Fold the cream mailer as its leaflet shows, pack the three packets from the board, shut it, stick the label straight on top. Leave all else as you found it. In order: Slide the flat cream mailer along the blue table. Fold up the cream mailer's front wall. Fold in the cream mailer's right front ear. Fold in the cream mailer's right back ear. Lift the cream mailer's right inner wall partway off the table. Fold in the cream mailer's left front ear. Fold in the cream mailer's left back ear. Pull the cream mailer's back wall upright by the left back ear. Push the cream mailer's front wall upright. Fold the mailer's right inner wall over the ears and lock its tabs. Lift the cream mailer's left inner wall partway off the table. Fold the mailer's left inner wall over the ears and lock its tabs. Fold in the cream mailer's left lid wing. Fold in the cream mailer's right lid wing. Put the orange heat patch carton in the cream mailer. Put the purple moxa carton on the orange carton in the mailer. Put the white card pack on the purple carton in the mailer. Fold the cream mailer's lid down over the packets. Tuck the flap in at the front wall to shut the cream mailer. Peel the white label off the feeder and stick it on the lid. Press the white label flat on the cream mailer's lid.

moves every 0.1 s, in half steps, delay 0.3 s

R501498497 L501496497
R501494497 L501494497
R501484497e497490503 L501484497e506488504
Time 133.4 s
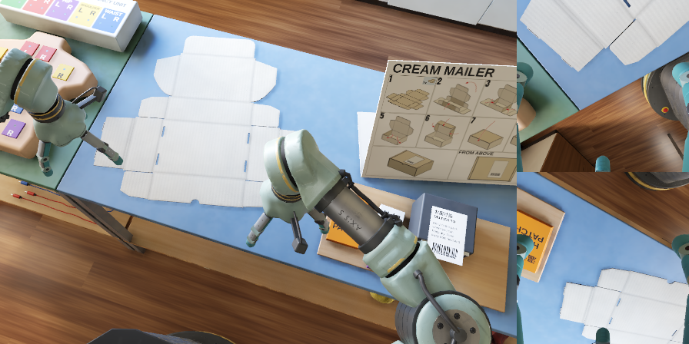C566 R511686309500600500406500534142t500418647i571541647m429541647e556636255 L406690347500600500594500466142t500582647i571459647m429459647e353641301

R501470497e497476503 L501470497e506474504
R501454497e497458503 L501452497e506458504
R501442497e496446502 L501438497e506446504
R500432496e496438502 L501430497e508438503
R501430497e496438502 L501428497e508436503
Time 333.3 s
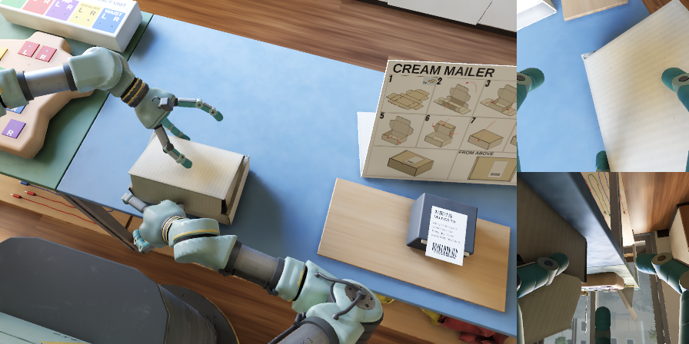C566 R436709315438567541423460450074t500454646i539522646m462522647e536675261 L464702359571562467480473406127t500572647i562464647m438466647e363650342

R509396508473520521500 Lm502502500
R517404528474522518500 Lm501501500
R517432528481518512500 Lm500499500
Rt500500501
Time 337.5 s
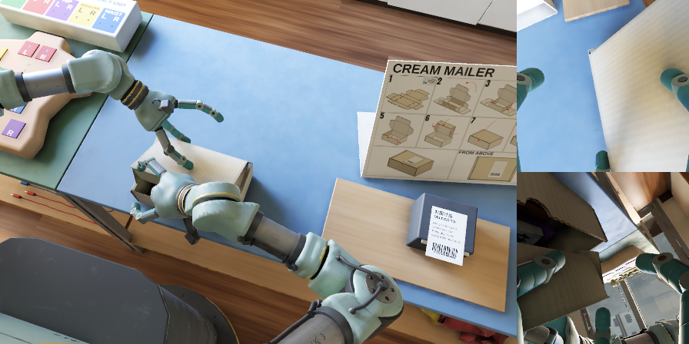C566 R443696326434564539426435483078t500450647i539523647m461523647e540666266 L465701357571563469482474405127t500571647i562464647m438464647e362649343

Rt500503499 Lt500503499
Rt500502500
Lt500504499
hold
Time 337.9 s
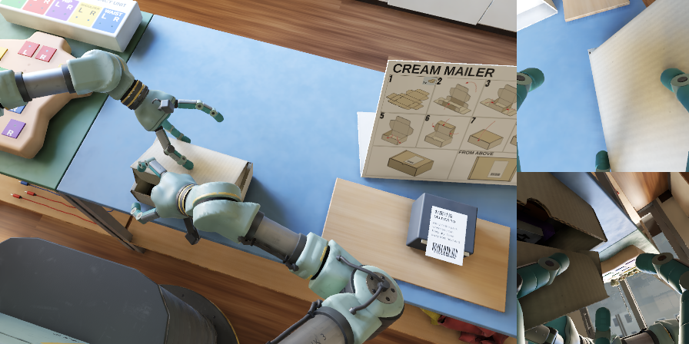C566 R443695326434564539426434483075t500454646i539523647m461523647e541666265 L464701357571563469482474405127t500571647i562464647m438464647e362649343

hold
R498504499 L497504489509504503500
R497510497t500499501 L497508482518506505500t500505499
R496516495 L498510480525506507500
R496520493 L498512480527506506500
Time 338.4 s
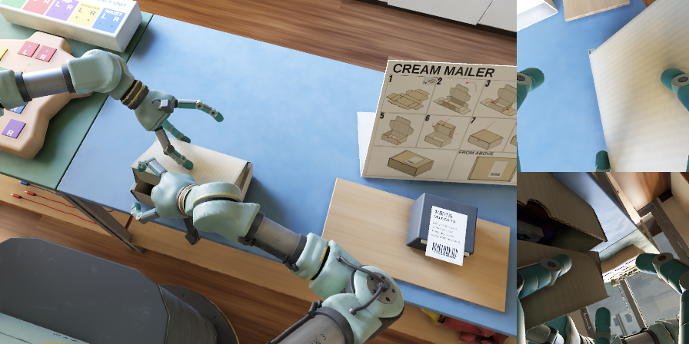C566 R443695326434564539426434483074t500456646i539523647m461523647e541666265 L464701358571563469482474405127t500571647i562464647m438464647e362649343

R497520490 L500514479525506505500
R497518489e495516489 L500514479525504505500t500506499
R497508478 L500516479528506504500e497484505
R502492464t500500499 L500518479533508505500t500506499
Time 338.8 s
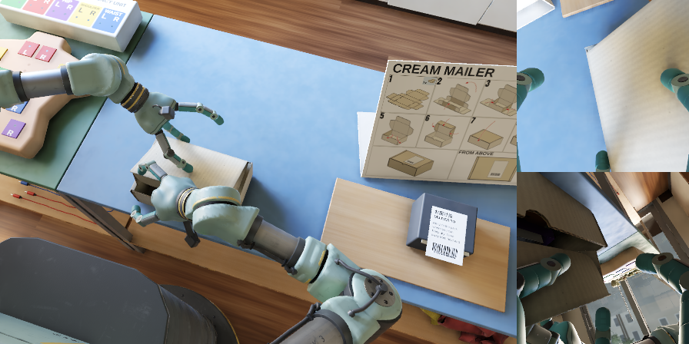C566 R443698325434564539427434484074t500455647i539523647m461523647e540668264 L464702356569567474481482404127t500571647i562464647m438464647e361647343

R510472449499496498500 L499522477539508505500t500506499
R519456438494494502500 L499522477542508506500
R529444431489494503500 L501514483537504503500
R532438427487494506500 L500508487528500504500
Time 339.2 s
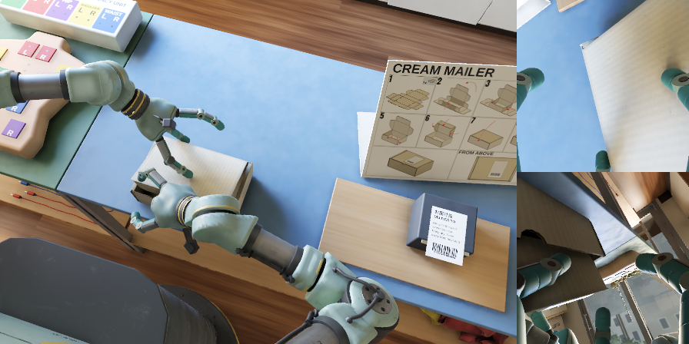C566 R442700321434564540427434484074t500456647i539523647m461523647e541670260 L464704354566572482478496403128t500572647i562464647m438464647e360643344

R529448443489494505500 Lt500501500
L500502494511498501500t500499500
hold
Lt500497500
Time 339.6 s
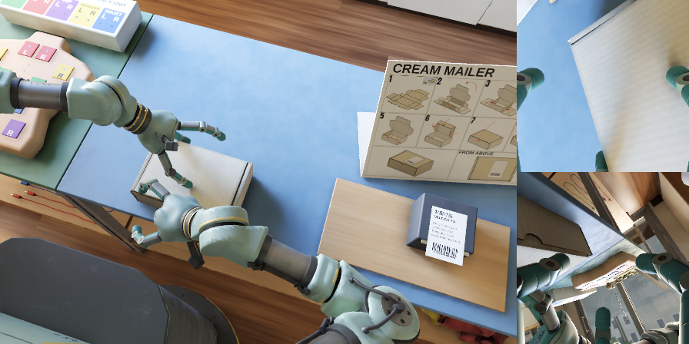C566 R446693312432564535428432485074t500455646i539523647m461523647e546664257 L465707352564576493475512404130t500576646i562464647m438464647e360641345

hold
L499498498t500496501
Lt500496501
Re492518494 Lt500496501
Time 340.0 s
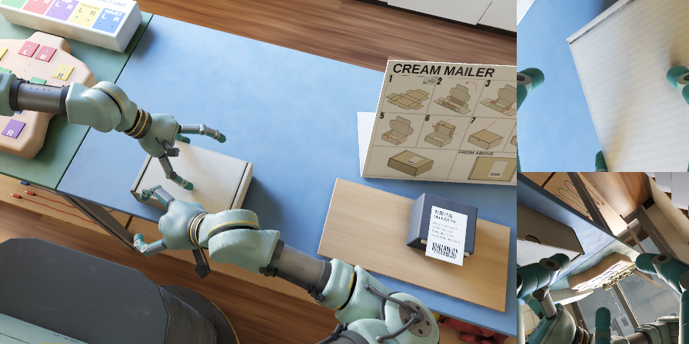C566 R448689308430564532429431485074t500455646i539523647m461523647e550660255 L465707352564577496476515404130t500576646i562464647m438464647e360641345

Re483538486 Lt500496501m500501500
Re473556479
Re466566477 Lt500497501
Re461568476 Lt500497501
Re456570478
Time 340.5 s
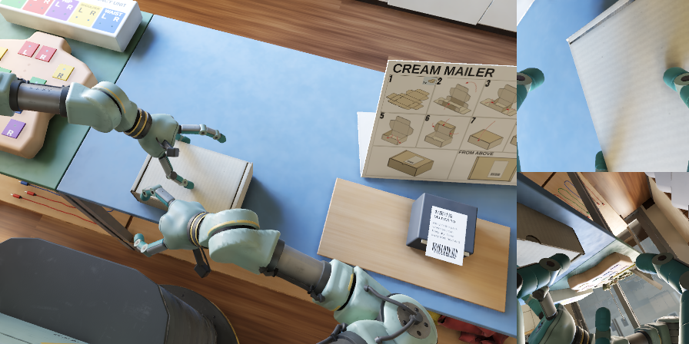C566 R448689308430564532430431485074t500455646i539523647m461523647e549662254 L465707352564577496476516404128t500573646i562464647m438464647e360641345

Re452570479
Re446570479 Lm500501500
R499498498500502500500t500501500i499499500m501499500e444568480 Lt500497500m501502500
R516500497498506499500t500510500i491495500m509495500e462548472 L497482505502502499500t500490500i492505500m509505500
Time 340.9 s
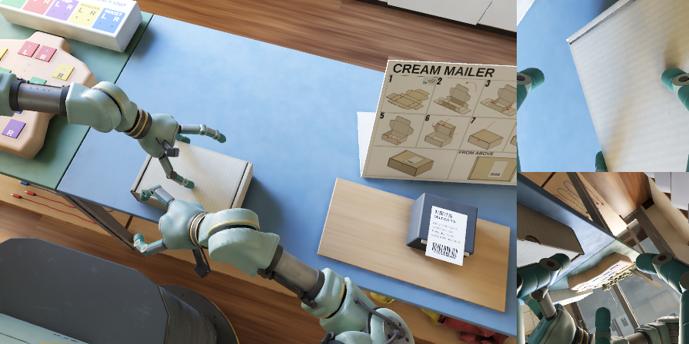C566 R448689308430564532430431485074t500455646i539523647m461523647e542675249 L465707352564577496476515404127t500571647i562464647m438464647e360641345

R541502496496514499500t500512500i490494500m510494500e492520461 L497460511t500489500i491506500m510506500
R561502496494518500500t500512500i490494500m510494500e520494450 L495450516504512501500t500491500i491506500m511506500
R574504496494522500500t500512500i490494500m511494500e535478443 L492454515509522501500t500495500i491505500m510506500
R577502493493522498500t500503500i497498499m503498499e541472442 L490468516516534504500t500497500i490505500m511506500
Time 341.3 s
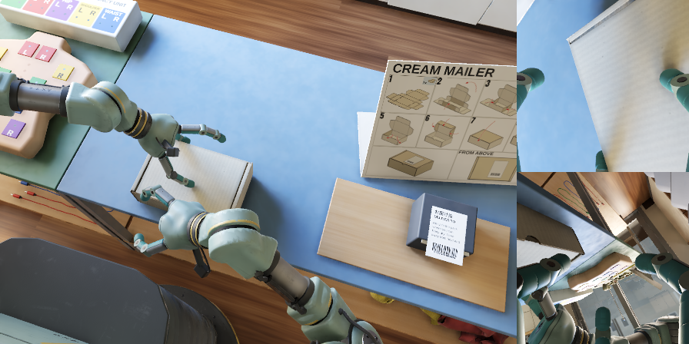C566 R449689308430564532430430486070t500457646i537522647m463522647e536682246 L465707352564577496476516404122t500568647i561465647m440465647e360641345

R579502491493524498500t500511497i486492495m514491495 L488480514518540505500t500496500i490505500m511506500
R578500489493524498500t500504500i496498500m504497500 L487486512521544506500t500494500i490506500m510506500
R580500488492524500500 L486490510521546506500t500492500i490506500m510506500
R593500482491528499500t500500501i500500501m501500501 L486490510521548506500t500491500i490506500m510506500
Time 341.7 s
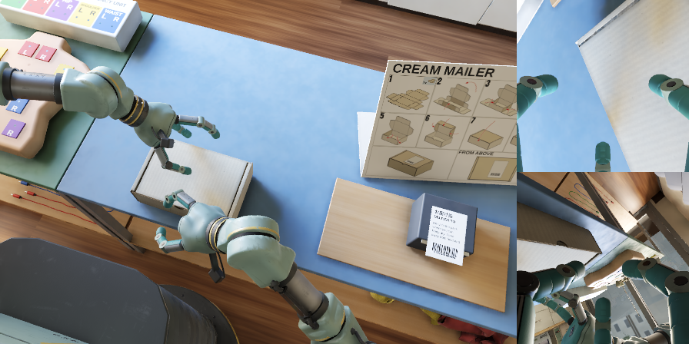C566 R459690308434565537428430496043t500472646i526515647m474515647e540681238 L464700354563578494467519408096t500559647i548472647m453473647e360636346

R613496474489536499500t500514494i483490491m518490491e549432408 L486490510521548506500t500492500i489506500m510506500
R629494465487542498500t500501500i499499500m502499500e551414393 L486490510521548506500t500489500i490506500m504503500
R635490457485546498500t500497501i503502502m496502502e551396386 L486490510523548506500t500488500i495503500m504503500
R637488456485546498500e546382392 L486490510523548506500t500488500i496502500m503502500
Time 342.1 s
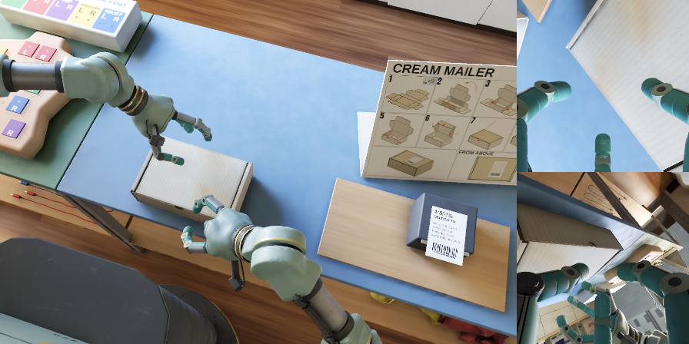C566 R472691306440568542428431508033t500476646i521512646m479512646e546674227 L462699357558581488445527421073t500550647i537479647m465480647e361635346

R638490458485546498500e539372400 L485492511523546506500t500498499i495503499m505502499
R638492464485546498500t500499501e524390413 L485492513521546506500t500499500i498501500m501500500
R637494469487546498500e508416422 L485492511521546506500t500497499i498502499m502501499
R636496471489546499500e489462424 L486492510521546506500t500491498i494504497m506504498
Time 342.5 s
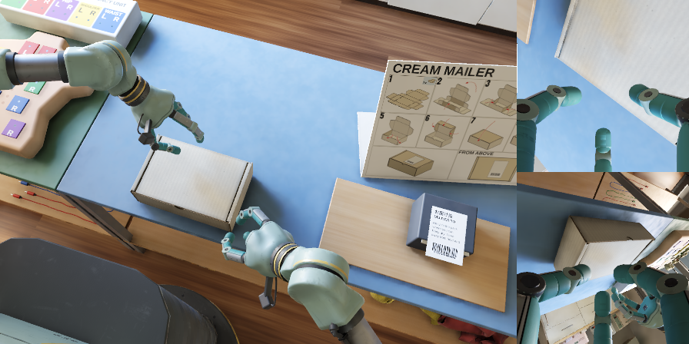C566 R493690301451571550433433530028t500477646i519511646m481511646e554659210 L460698358551584483426533441052t500537647i528484647m471484647e363635346

R638498473492546502500e474500428 L486490510521546506500t500496500i501499500m500500501
R640500472497546503500 L486490510521546506500t500499500i498501500m503501500
R638502473502548506500 L486490510521546506500t500501501i504497501m497498501
R636504473506548506500 L486490510521546506500
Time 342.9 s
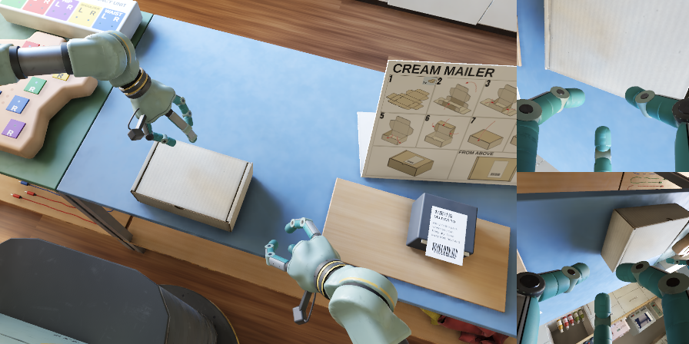C566 R515689296464576555442436551031t500476647i520512646m480512646e557645196 L457697360544588481413536465044t500532646i524486646m475485646e366634347

R633508476511550509500 L485490511521548506500
R632508479516550510500 L485492511521548506500
R630510479517550509500 L485492511521548506500
R628510480517550509500 L486492510521546506500
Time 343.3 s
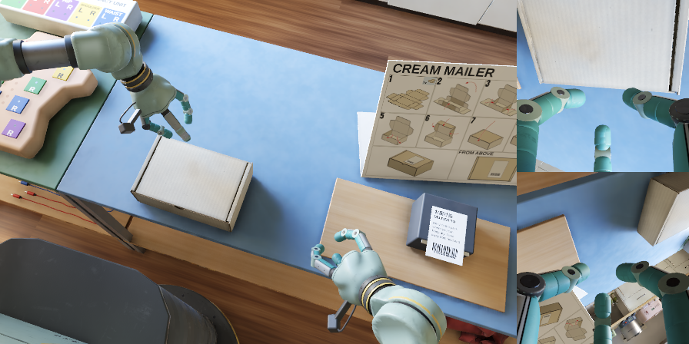C566 R537690292476575562459434563031t500476647i520512646m480512646e550650185 L455696362536591481407535492044t500531646i526485646m475485646e369632347

R628510480519548509500 L486490510521546506500
R628510480520548511500e471550500 L490490509517546507500
R626512481520548511500e474550510 L492490509514546510500
R618520481521548508500 L498490507506546513500
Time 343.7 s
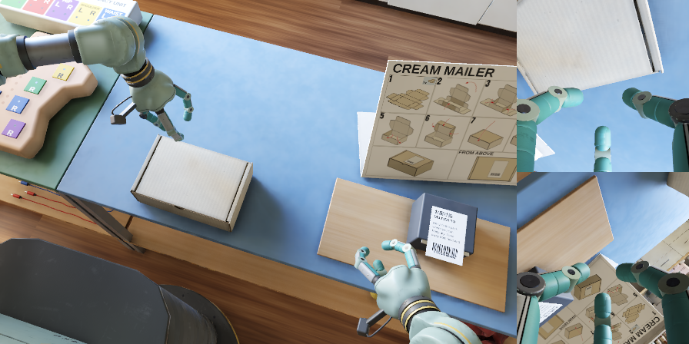C566 R558692290490568572480427566031t500476647i520512646m479512646e543657180 L453695364528594483407531520046t500531646i527484646m473484646e372631347

R605534481525546505500 L502490506501546516500
R586556480530542501500 L506492505496544520500
R567578480534538496500 L507492504492544521500
R543574485530530495500 L509492503489544524500
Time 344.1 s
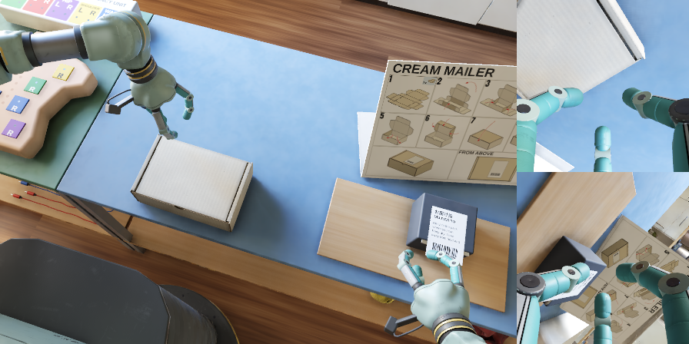C566 R579694287506560580501420560031t500476647i520512646m479512646e539665180 L452694366520597485414525544046t500531646i527484646m473484646e376630347

R522550489 L511492503487542525500
R509522495510510497500 L511492501490534522500
L506494498494522514500
hold
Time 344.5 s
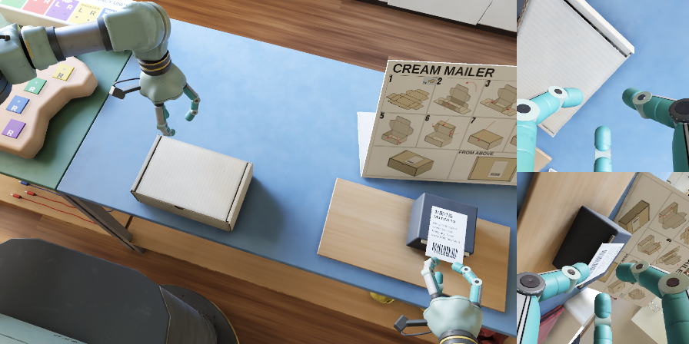C566 R592704285523546586512411545031t500476647i520512646m479512647e529679184 L453694367504597478425517563046t500531646i527484646m473484646e388628346

hold
R496494499
hold
hold
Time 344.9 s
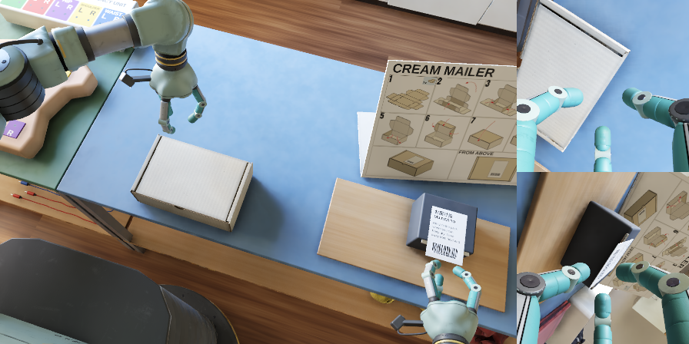C566 R593707284527542586513409540031t500476647i520512646m479512647e525683185 L454693367491596474434514573046t500531646i527484646m473484646e401628342

hold
hold
L495496497
R498496499
hold
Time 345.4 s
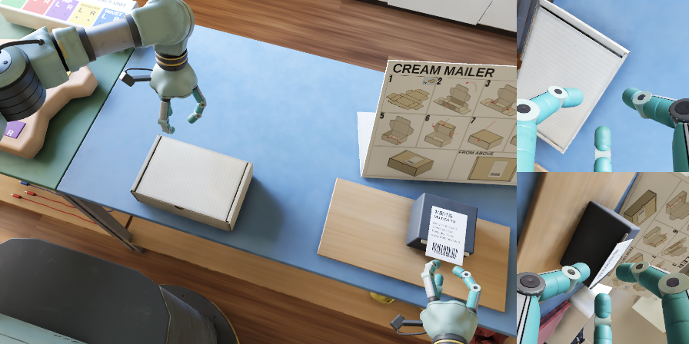C566 R593707284527542586513409540031t500476647i520512646m479512647e525683185 L454693367491596474434514574046t500531646i527484646m473484646e402628342

hold
R498498501
R500504515
R503512530
R505514538
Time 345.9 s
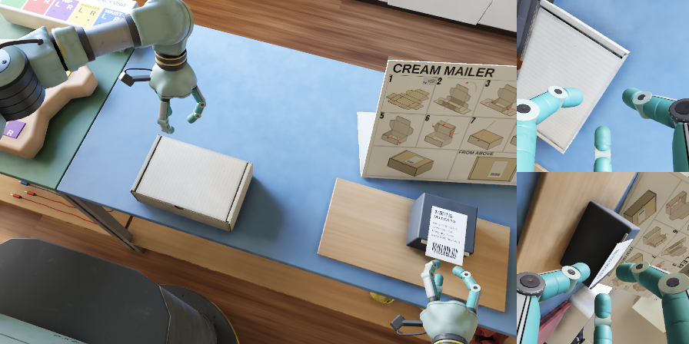C566 R593707284527542586513409540031t500476647i520512646m479512647e525683185 L454693367491596474434514574046t500531646i527484646m473484646e401627342

R506510540
R507504538
R508502533
R505500524
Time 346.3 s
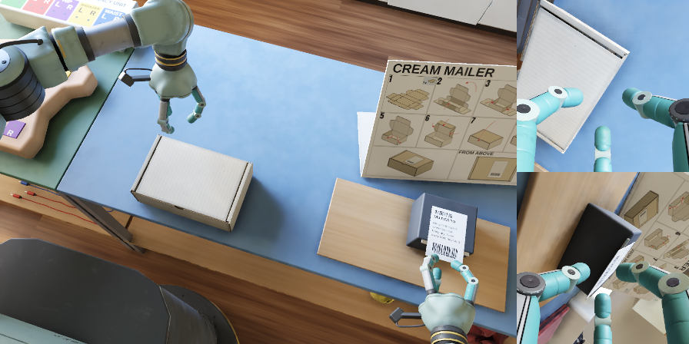C566 R594709289527542586513409540031t500476647i520512646m479512647e526684188 L454693367491596474434514573046t500531646i527484646m473484646e401627342

hold
hold
hold
hold
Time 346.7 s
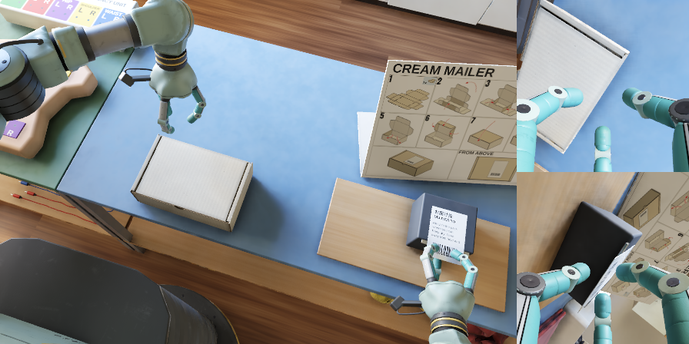C566 R595710294527542586513409540031t500476647i520512646m479512647e528685193 L454693367491596474434514573046t500531646i527484646m473484646e401627342

Rt500505500i497498500m504498500
hold
Rt500505500i496498500m504498500
Rt500505500i496498500m504498500
Rt500505500i496498500m504498500
Rt500505500i496498500m504498500
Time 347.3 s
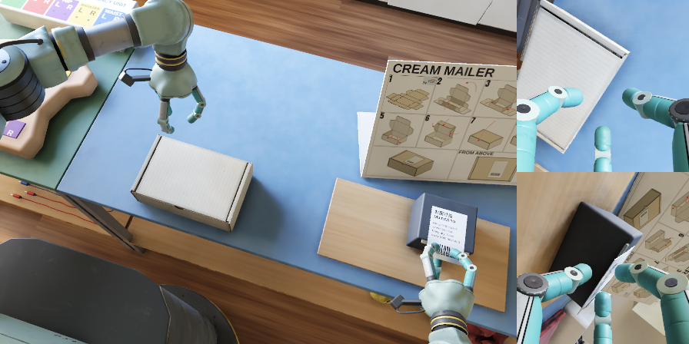C566 R595710294527542586513409540025t500480647i518511646m482510647e528685194 L454693367491596474434514573046t500531646i527484646m473484646e401627342

Rt500505500i496497500m504497500
Rt500505500i496497500m504497500
Rt500505500i496497500m505497500
Rt500505500i496497500m505497500
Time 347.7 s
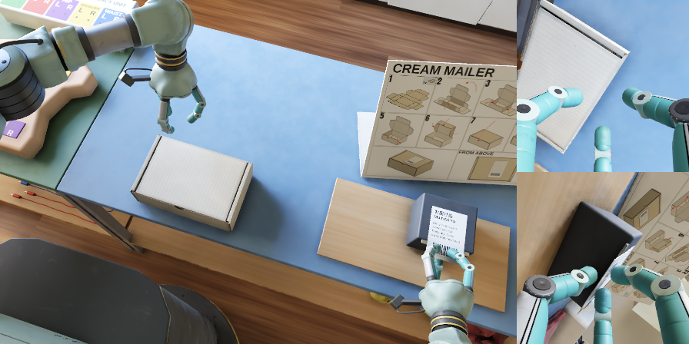C566 R595710294527542586513409540016t500485647i515509646m486508647e528685194 L454693367491596474434514573046t500531646i527484646m473484646e401627342

Rt500501499i495497499m506496499
Rt500500499i495496499m506495499
Ri495496499m506495498
Ri495496499
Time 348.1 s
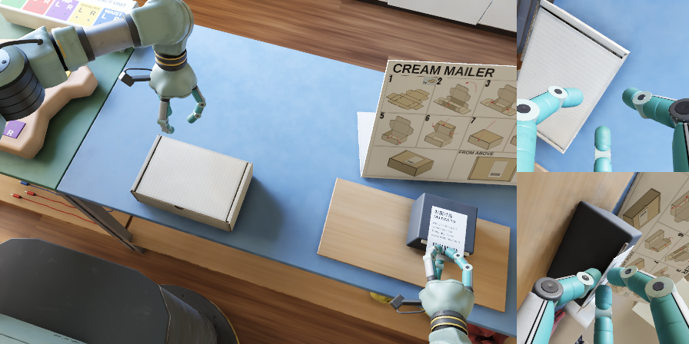C566 R595710294528542586513409540008t500490647i511507647m490507648e528685194 L454693367491596474434514573046t500531646i527484646m473484646e401627342

Rt500507497i493494495m509493494
Rt500520489i478486482m524484481
Rt500530479i466479466m535478464
Rt500532475i464477460m537475458
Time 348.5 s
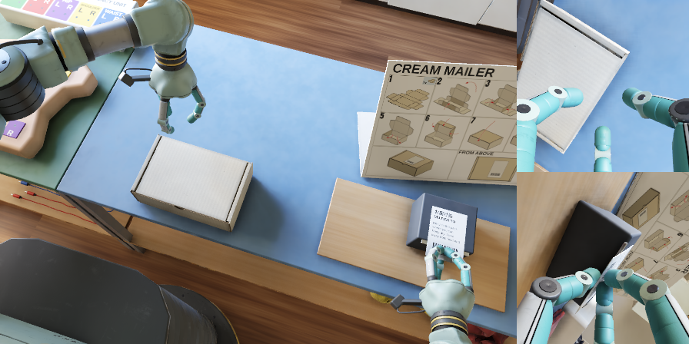C566 R595709294528542587513409540004t500489647i507506648m493506648e528685194 L454693367491596474434514573046t500531646i527484646m473484646e401627342

Rt500529477i465477462
Rm536476460
hold
Rt500527479
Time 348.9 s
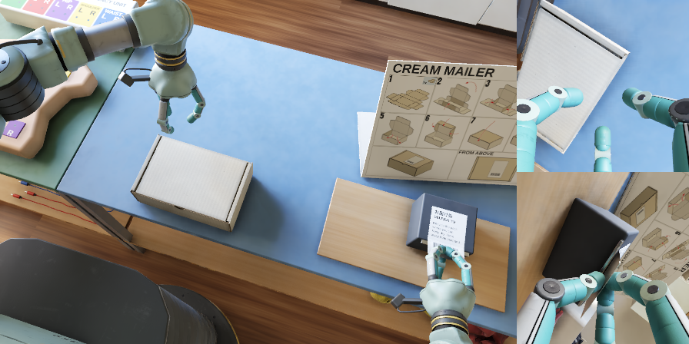C566 R595708294528541587512409539000t500495644i505506645m496506646e528685194 L454693367491596474434514573046t500531646i527484646m473484646e401627342

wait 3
Re512488492
Re521476485
R498504499e528468481
R498494499e526468484
R498482501
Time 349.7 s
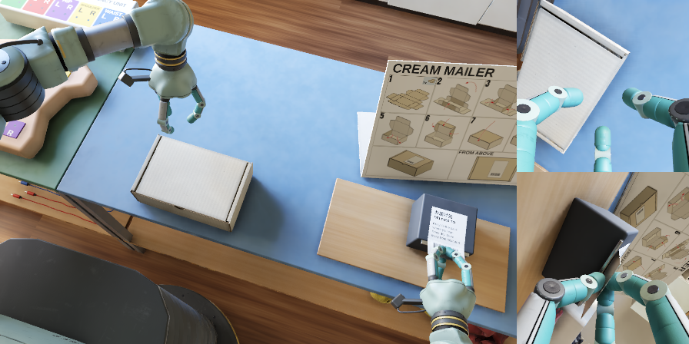C566 R595708294528541587512409539000t500495644i505506645m496506646e529685193 L454693367491596474434514573046t500531646i527484646m473484646e401627342

R499468502
R500454506
R501440510
R502434514
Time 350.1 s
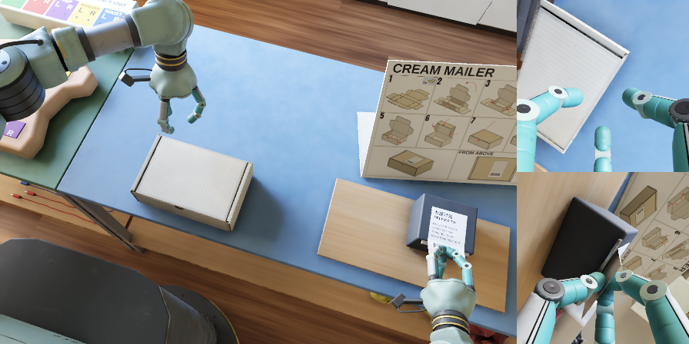C566 R595707294528542587513409540000t500495644i505505645m496505646e533680190 L454693367491596474434514573046t500531646i527484646m473484646e401628342

R503428516
R499426517
R491422519498500501500
R472426523496500501500e525474507
